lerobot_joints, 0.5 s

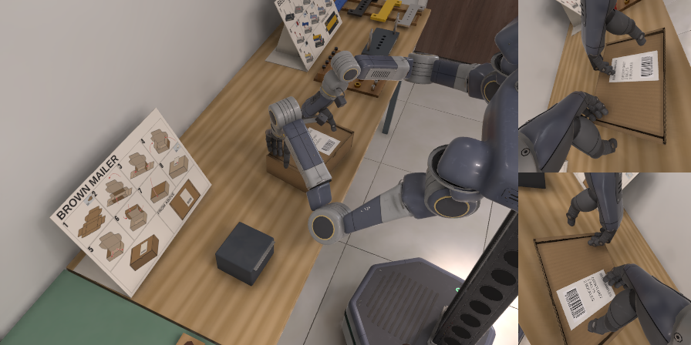R joints 21 69 -70 84 58 -85 22, 519 -35 103, -21 -14 -97, 81 54 -25, 78, tips 15 -1 125, 21 92 126, 4 92 125, -12 95 121, -27 96 107. L joints 19 53 -37 80 43 -99 -22, 541 121 98, -14 19 -97, -62 75 24, 49, tips 15 -14 124, 21 -77 125, 4 -79 125, -12 -80 121, -28 -82 110. Torso joints 513. Base. Camera 46 921 1063, 40 -54 -74, -81 -58 -2
{"right_j1.pos": 21.0, "right_j2.pos": 69.4, "right_j3.pos": -70.4, "right_j4.pos": 83.9, "right_j5.pos": 58.0, "right_j6.pos": -84.9, "right_j7.pos": 21.5, "right_grip.pos": 82, "right_thumb_x.pos": 14.8, "right_thumb_y.pos": -0.9, "right_thumb_z.pos": 124.7, "right_index_x.pos": 21.1, "right_index_y.pos": 92.3, "right_index_z.pos": 125.7, "right_middle_x.pos": 4.1, "right_middle_y.pos": 92.3, "right_middle_z.pos": 125.2, "right_ring_x.pos": -12.3, "right_ring_y.pos": 94.5, "right_ring_z.pos": 121.5, "right_little_x.pos": -27.4, "right_little_y.pos": 95.9, "right_little_z.pos": 106.6, "left_j1.pos": 18.6, "left_j2.pos": 52.5, "left_j3.pos": -37.4, "left_j4.pos": 79.8, "left_j5.pos": 43.5, "left_j6.pos": -99.3, "left_j7.pos": -22.0, "left_grip.pos": 51, "left_thumb_x.pos": 14.5, "left_thumb_y.pos": -14.5, "left_thumb_z.pos": 124.2, "left_index_x.pos": 21.0, "left_index_y.pos": -77.3, "left_index_z.pos": 125.2, "left_middle_x.pos": 3.8, "left_middle_y.pos": -78.8, "left_middle_z.pos": 125.0, "left_ring_x.pos": -12.5, "left_ring_y.pos": -79.7, "left_ring_z.pos": 121.5, "left_little_x.pos": -27.5, "left_little_y.pos": -82.1, "left_little_z.pos": 109.5, "t1.pos": 512.7, "forward.pos": 0.0, "left.pos": 0.0, "turn_left.pos": 0.0}

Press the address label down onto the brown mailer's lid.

{"right_j1.pos": 21.6, "right_j2.pos": 69.2, "right_j3.pos": -70.0, "right_j4.pos": 93.8, "right_j5.pos": 55.4, "right_j6.pos": -92.6, "right_j7.pos": 36.4, "right_grip.pos": 86, "right_thumb_x.pos": 14.7, "right_thumb_y.pos": -0.8, "right_thumb_z.pos": 124.8, "right_index_x.pos": 21.2, "right_index_y.pos": 96.2, "right_index_z.pos": 125.3, "right_middle_x.pos": 4.0, "right_middle_y.pos": 96.1, "right_middle_z.pos": 125.8, "right_ring_x.pos": -12.3, "right_ring_y.pos": 94.7, "right_ring_z.pos": 121.5, "right_little_x.pos": -27.2, "right_little_y.pos": 95.5, "right_little_z.pos": 106.4, "left_j1.pos": 22.5, "left_j2.pos": 54.0, "left_j3.pos": -34.5, "left_j4.pos": 89.8, "left_j5.pos": 44.6, "left_j6.pos": -107.1, "left_j7.pos": -14.5, "left_grip.pos": 88, "left_thumb_x.pos": 14.5, "left_thumb_y.pos": 1.1, "left_thumb_z.pos": 124.2, "left_index_x.pos": 21.0, "left_index_y.pos": -98.0, "left_index_z.pos": 124.5, "left_middle_x.pos": 4.1, "left_middle_y.pos": -96.0, "left_middle_z.pos": 125.2, "left_ring_x.pos": -12.5, "left_ring_y.pos": -95.2, "left_ring_z.pos": 121.5, "left_little_x.pos": -27.6, "left_little_y.pos": -94.8, "left_little_z.pos": 106.5, "t1.pos": 512.9, "forward.pos": 0.0, "left.pos": 0.0, "turn_left.pos": 0.0}
